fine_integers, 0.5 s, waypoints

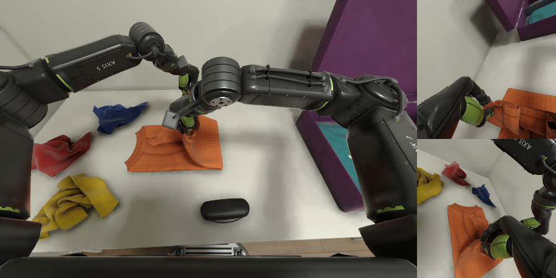R 400 71 213, 2 -2 -100, 67 74 0, 0, tips 15 45 123, 23 56 125, 4 54 126, -13 50 122, -28 52 109. L 577 72 212, -1 -1 -100, -74 67 0, 0, tips 16 -31 124, 21 -47 124, 5 -46 125, -12 -47 122, -28 -49 109. Base. Head 0 52. Camera 98 8 560, 62 0 -79, 0 -100 1
39998,7122,21284,11261,29095,-123,0,1547,4471,12286,2328,5589,12455,430,5383,12567,-1292,5031,12194,-2790,5165,10922,57716,7159,21171,12769,-28600,116,40,1568,-3081,12400,2129,-4662,12444,533,-4581,12511,-1234,-4694,12179,-2785,-4890,10927,0,0,0,16,9060

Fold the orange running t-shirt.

39982,6942,21302,11271,29117,-59,0,1993,7760,10298,2008,3939,11729,480,4180,11957,-1292,5022,12194,-2781,5161,10923,57735,6990,21195,12772,-28617,64,0,1937,-6867,10563,1788,-2687,11372,509,-3554,11963,-1234,-4687,12179,-2776,-4887,10928,20,-193,-4,-11,9072
